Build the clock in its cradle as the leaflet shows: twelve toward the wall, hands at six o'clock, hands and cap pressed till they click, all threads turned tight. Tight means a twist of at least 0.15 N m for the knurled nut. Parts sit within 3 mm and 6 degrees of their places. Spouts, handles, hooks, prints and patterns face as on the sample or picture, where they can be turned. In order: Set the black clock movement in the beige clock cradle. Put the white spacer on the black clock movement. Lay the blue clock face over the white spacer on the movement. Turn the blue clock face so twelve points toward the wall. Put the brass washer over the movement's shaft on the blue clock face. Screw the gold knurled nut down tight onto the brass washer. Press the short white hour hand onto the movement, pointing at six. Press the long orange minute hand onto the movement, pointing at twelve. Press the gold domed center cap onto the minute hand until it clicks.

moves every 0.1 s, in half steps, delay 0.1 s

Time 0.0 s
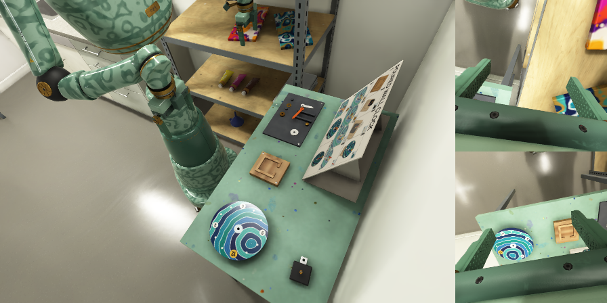C555 R440645386500600499552500586110e367597392 L496676531500600500552500586110e428603546

hold
B501498501
B505493502
B510487504
B514481506
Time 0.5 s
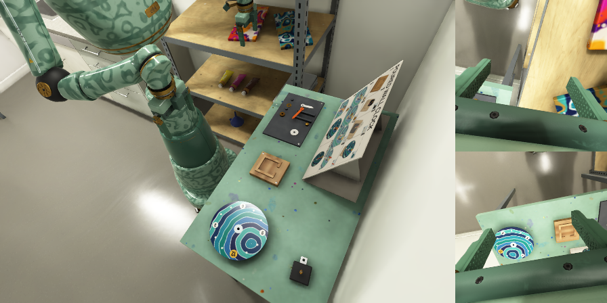C555 R440644385500600499551501586110e368597390 L496676530500600500551501586110e427603545

B518474507
B522469509
B525465511
B529461512
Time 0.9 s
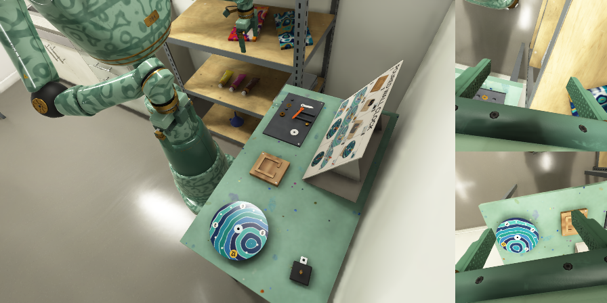C555 R444645371500600499549500587110e371597376 L496676517500600500549500587110e427603532

B530458512
B531456513
B533455513
B533455513
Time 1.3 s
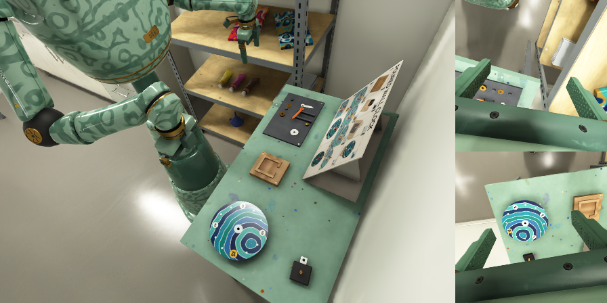C555 R450645349500600499545500589110e377597353 L496676498500600500546500589110e427603511

B532456513
B530458513
B529461512
B525465511
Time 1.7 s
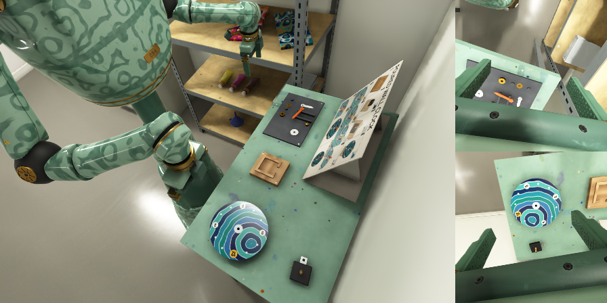C555 R458645327500600499542500591110e384597328 L498676478500600500542500591110e428603488

B522470509
B518474507
B514480506
B510487504
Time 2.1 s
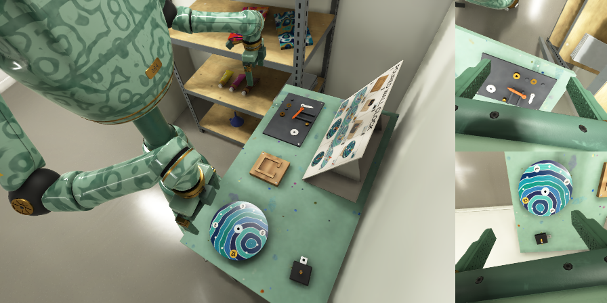C555 R463645313500600500539500592110e390597311 L499676465500600500540500592110e430603472

B505494502
hold
hold
hold
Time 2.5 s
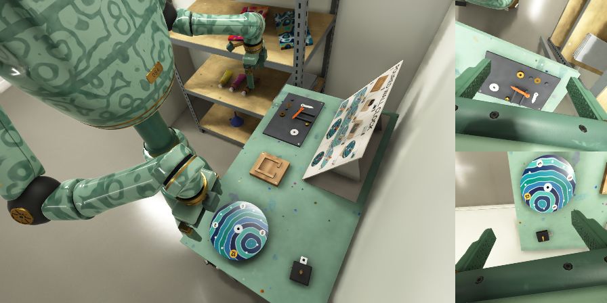C555 R465645311500600500539500592110e392597306 L500676462500600500539500592110e430603467

hold
hold
hold
hold
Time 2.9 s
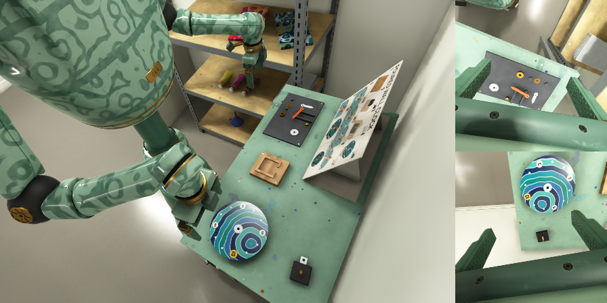C555 R465645311500600499539500592110e392597306 L500676462500600500539500592110e430603468

hold
hold
L501500497500502500500
R506510498 L512508486500508500500
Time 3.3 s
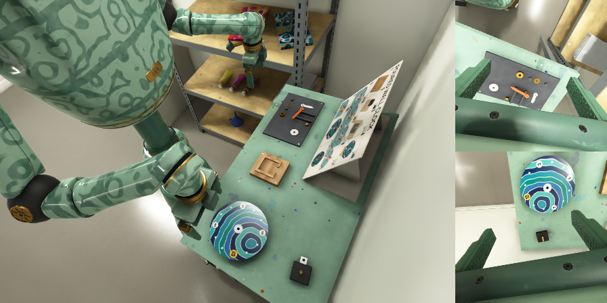C555 R464645311500600499539500592110e392597306 L500676463500600500539500592110e430603468

R514524497 L524518475500516500500
R527544493 L546534455500530500500
R538562488 L565548438500544500500
R543570489 L572552429499548498500
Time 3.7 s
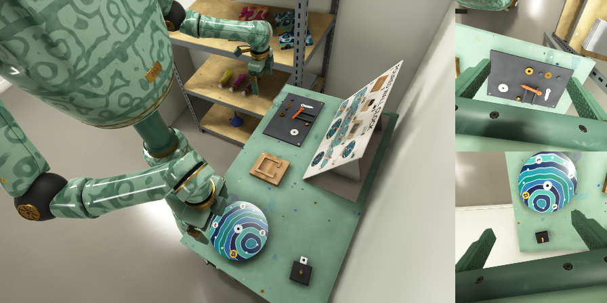C555 R469652310500600500539500592110e395597307 L507682455499600500555501583110e438603466

R540568488 L569550431499546498500
R528550490 L550536449502536499500
R517530495 L532522467501524497500
R506512498 L514510486499512498500
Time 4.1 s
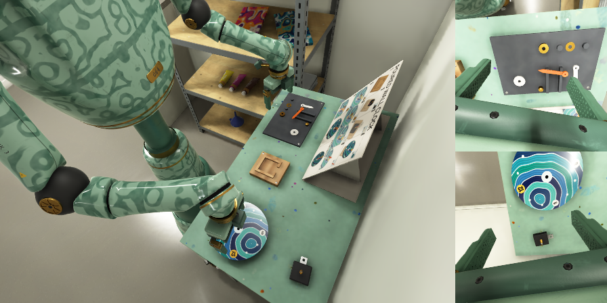C555 R477665308500600500539500592110e404597310 L520692442500600501578500562110e459601459

hold
R498498501500500500500
hold
hold
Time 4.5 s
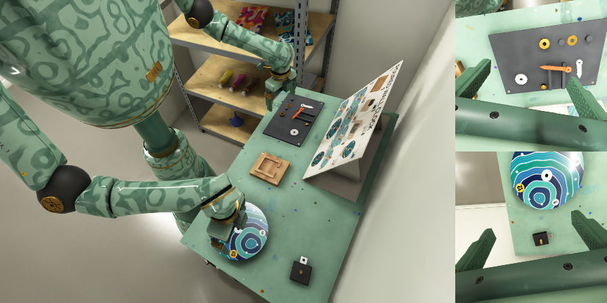C555 R477666307500600500539500592110e406597310 L521693441500600500580500560110e462600457

L499498498
Le494508500
hold
Re497514497 Le491518504
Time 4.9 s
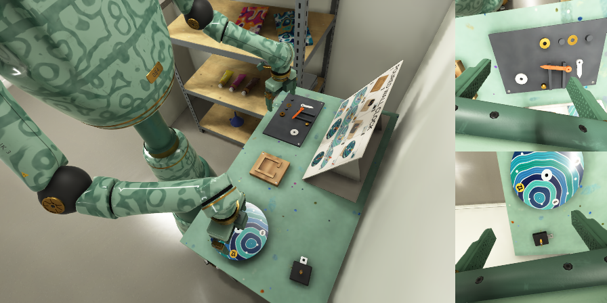C555 R477666307500600500539500592110e406597310 L521693441500600500580500560110e461601457

Re497520497 Le488524507
Re497524497 Le488528507
Re498522494 Le487528505
R500498500e498526494 Le486530503
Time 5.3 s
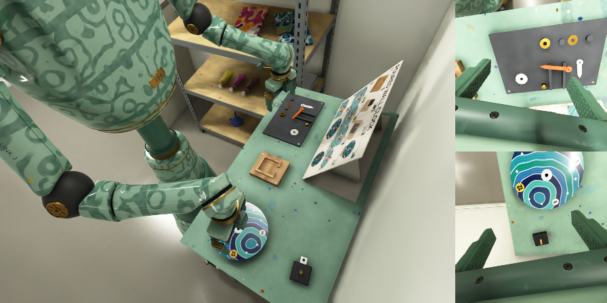C555 R477666307500600500539500592110e405601310 L521692440500600500580500560110e459605459

Re498530496 Le486534503
Re498534496 Le487538505
Re498536496 L500498500e486540503
Re500536496 Le487542501
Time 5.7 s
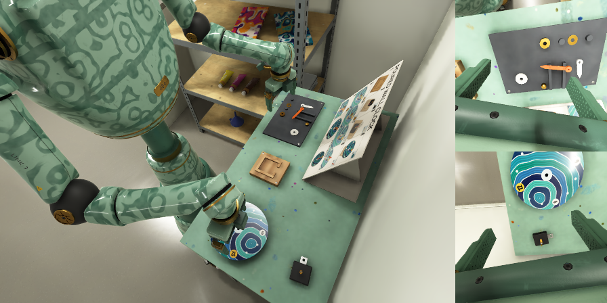C555 R477666307500600500539500592110e404607308 L521692441500600500580499560110e456613460

Re502538495 Le489542500
R500498500e502538495 Le489542500
Re505536496 Le491542499
Re505536496 Le492542497
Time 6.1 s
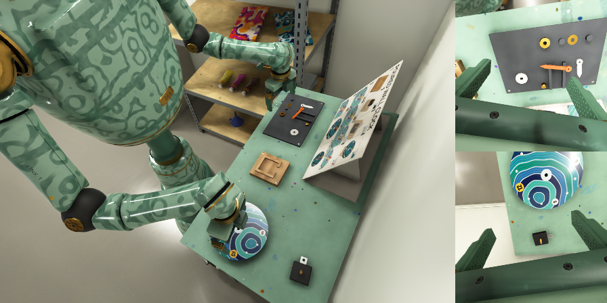C555 R477666307500600500539500592110e404616307 L521692440500600500580500560110e453622460

Re507536495 Le493542494
Re506536493 Le495542493
Re508534492 Le497542493
Re510534492 Le496542491
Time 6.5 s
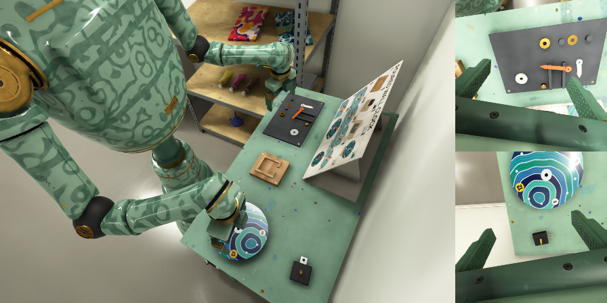C555 R477666308500600500539500592110e405624306 L521692441500600500580500560110e451632459

Re511532489 Le497542488
R500500500e511530485 Le499542487
Re511526478 Le500542485
Re510522472 L498500501e501542482
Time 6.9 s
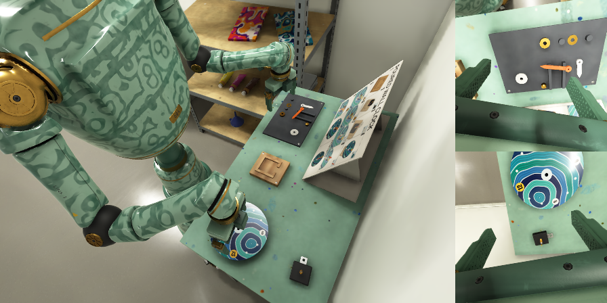C555 R477666307500600500539500592110e407631304 L521692441500600500580500560110e451641457

Re510518468 Le502540480
Re511514465 Le504540479
R500500500e511510463 Le505538476
Re509506468 Le505532476
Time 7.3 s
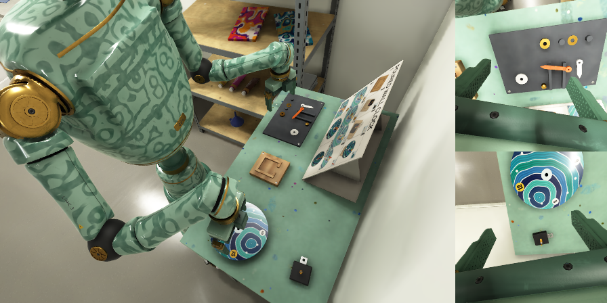C555 R477666307500600499539500592110e409636297 L521692441500600500580500560110e451650452

Re507504475 L500500500e505524481
R498502501e506504482 L500502500e505518485
Re505504485 L500502500e504514488
Le502512488
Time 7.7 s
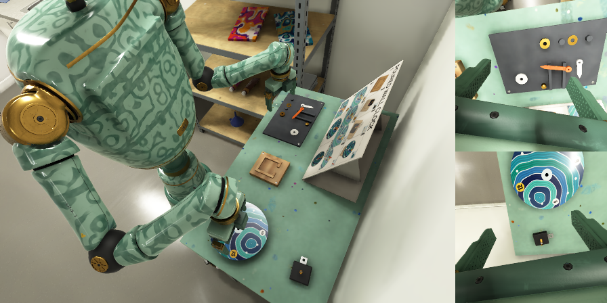C555 R477666307500600499539500592110e411637291 L521692441500600500580500560110e452656448

hold
hold
hold
hold
R513516495e506508508
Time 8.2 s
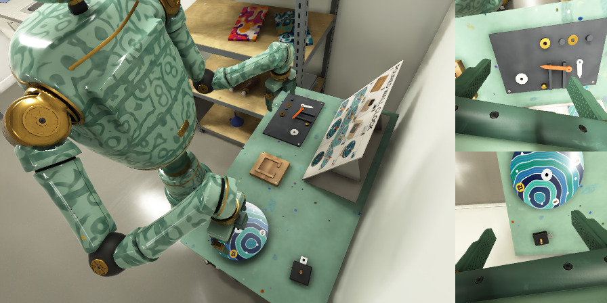C555 R477666307500600500539500592110e411637289 L521692440500600500580500560110e452658446

R528534489e514514518
R548558480e525520533
R567580473502500499500e537524554
R574588469e547516556
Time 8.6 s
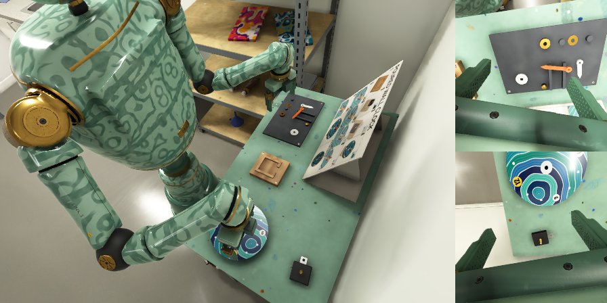C555 R483674305500600500539500592110e415640293 L521692440500600500580500560110e452658446

R570586471
R555566475
R536542483
R518518492
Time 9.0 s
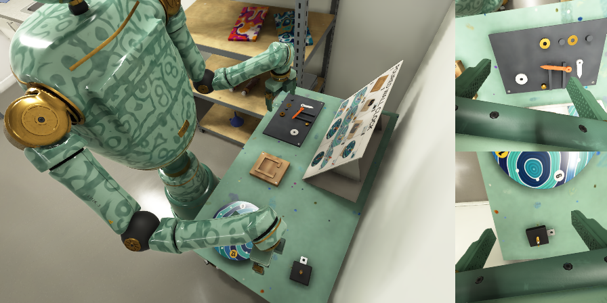C555 R498692299499600501539499592110e426640303 L521692441500600500580500560110e452658446

R506504498
hold
hold
hold
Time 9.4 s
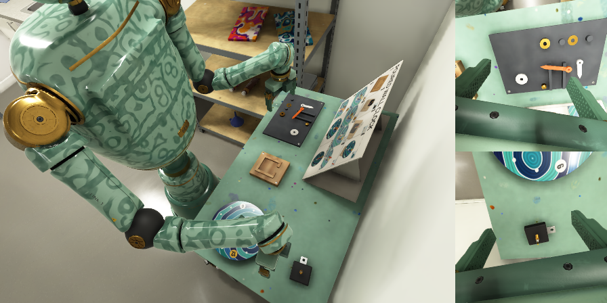C555 R500694298500600501539499592110e428640303 L521692441500600500580500560110e452658446

L505496496499500498500
L517490484498502494500e512500508
L532482467495506489500e525496518
L546472449492510486500e534492525
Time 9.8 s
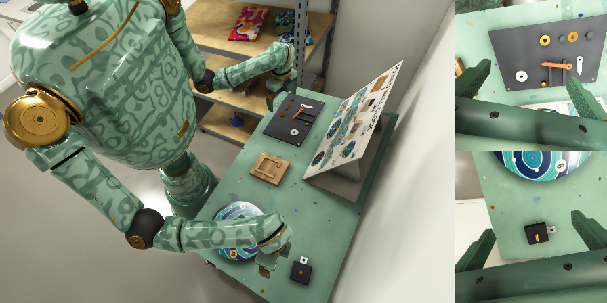C555 R500694298500600501539499592110e428640303 L523691439502600500580499559110e453658447

L551466436491512484500e546488533
L547466426491512484500e552484541
L542468418489514485500e559476549
L528478421491516489500e562470555
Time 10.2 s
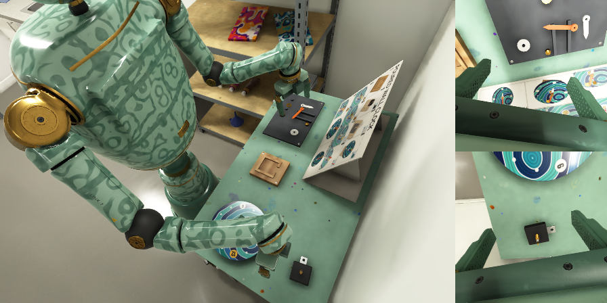C555 R500694298500600501539499592110e428640303 L534685425513599494585492553110e463655454

L512490434492514492500e559464560
L498506453494510500500e557458565
L486524476498506505500e555450566
L479538502502500510500e548448564
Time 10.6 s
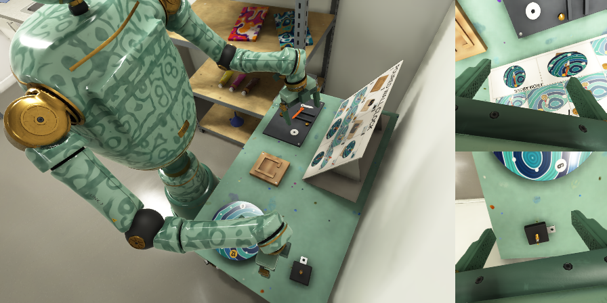C555 R500694298500600501539499592110e428640303 L537683411517598488589490544110e477647466

L475544528503494514500e541446563
L474548547506488515500e534444562
L475546560508484514500e526448552
L477542566508482514500e517454547
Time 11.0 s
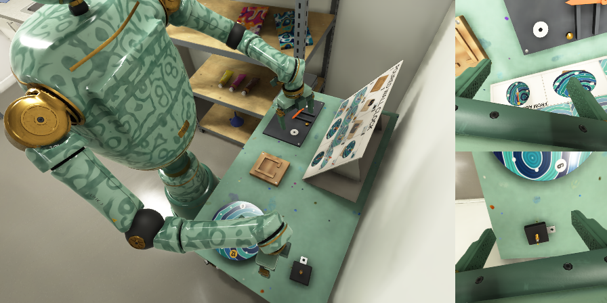C555 R500694298500600501539499592110e428640303 L532693415509599492588496548110e486636479

L482534561507484512500e513462538
L486524551506486508500e507472527
L491514536504490505500e503480518
L495506519503496503500e504488509
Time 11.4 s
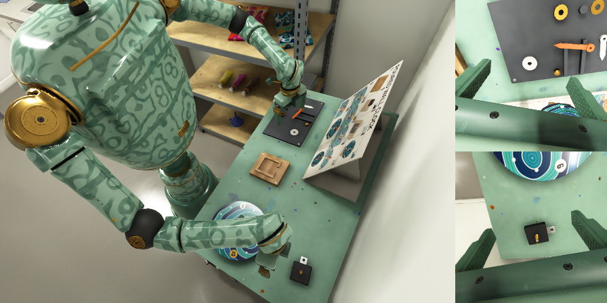C555 R500694298500600501539499592110e428640303 L528700429501600499581500558110e489627488

hold
hold
hold
hold
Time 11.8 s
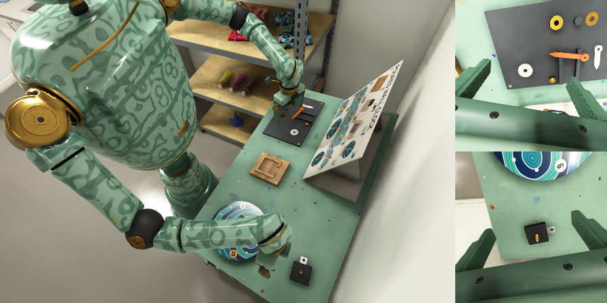C555 R500694298500600501539499592110e428640303 L528701431500600500580500560110e489626489

hold
hold
R500498500e501508497 L500498500e502506504
Re500516496 Le502510506
Re500520496 L498498501e503512507
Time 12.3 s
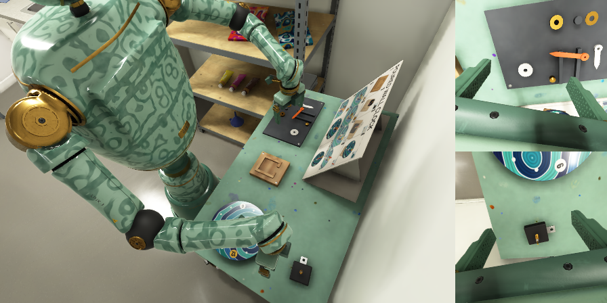C555 R500694298500600501539499592110e428641303 L528701431500600500580500560110e490626489

Re502522495 Le506512508
Re502526495 Le506516508
Re504530494 L500498500e506518510
Re506532493 Le508520510
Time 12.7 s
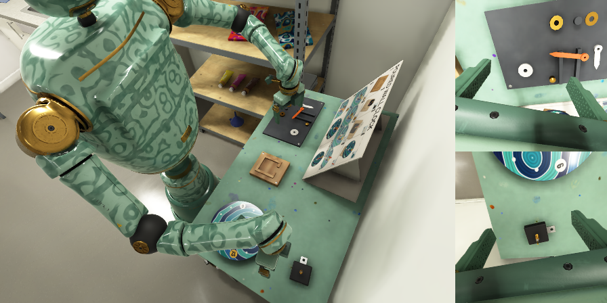C555 R500694298500600501539499592110e428646302 L527701431500600500580500560110e491629491

R500496500e505534491 Le508522510
R500496500e507532491 Le508522510
Re509532490 Le508520510
Re508530488 L498498501e508520510
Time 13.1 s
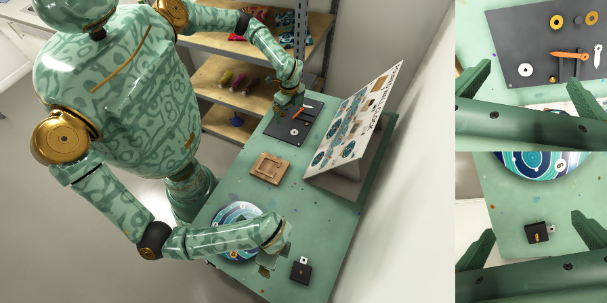C555 R500694298500600501539499592110e429653300 L528701431500600500580500560110e492634493

Re509528485 Le508520510
Re509526481 Le509520507
Re508524477 Le509522507
Re509520475 Le509522507
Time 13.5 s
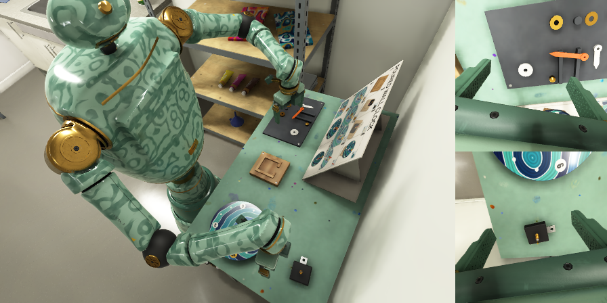C555 R500694298500600501539499592110e430660297 L527701431500600500580500560110e494638495

Re510516472 L500500500e509520507
R500500500e509512468 Le511520506
Re507510471 Le509520505
Re506506478 Le506516504
